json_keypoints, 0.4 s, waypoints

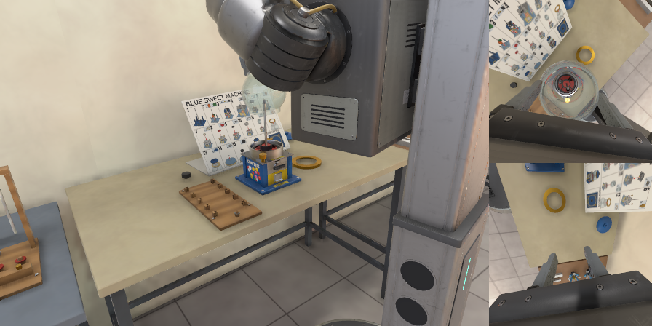R 425 -401 381, 19 -8 -98, 98 1 19, 51. L 457 -87 375, 12 -32 -94, -94 -34 0, 104. Base. Camera -277 669 497, 69 -62 -37, -68 -73 -7
{"right": {"points": [401.6, -391.5, 498.5, 390.1, -401.6, 374.4, 459.6, -400.9, 388.1]}, "left": {"points": [443.4, -49.1, 488.0, 399.2, -108.5, 375.2, 515.3, -66.2, 375.1]}, "base": [0.0, 0.0, 0.000]}

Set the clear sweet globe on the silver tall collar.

{"right": {"points": [401.2, -391.2, 499.0, 389.9, -401.4, 374.8, 459.3, -400.7, 388.6]}, "left": {"points": [442.8, -48.8, 421.6, 401.7, -107.1, 308.7, 511.6, -67.0, 308.6]}}
